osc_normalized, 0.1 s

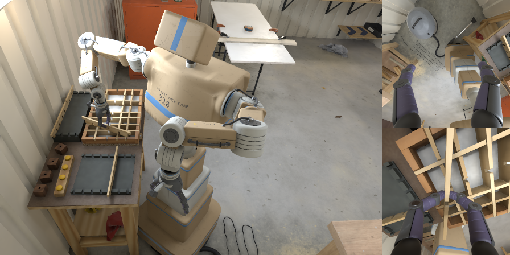R 163 -430 110, -2 -1 -100, -96 -27 2, 2, tips 0 -8 144, 0 10 146. L 403 211 336, 0 0 -100, 0 -100 0, 126, tips 0 75 146, 0 -74 147. Base. Camera 779 495 1137, -62 -37 -69, -58 81 8

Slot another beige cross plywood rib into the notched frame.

[-0.083, -0.058, 0.001, 0.001, -0.002, -0.202, 1.00, 0.000, 0.000, 0.000, 0.000, 0.000, 0.000, 0.000, 0.000, 0.000, 0.000, 0.000, 0.000, -1.00, 0.000, 0.000, 0.000, 0.000, 0.000, 0.000, 0.000, 0.000, 0.000]
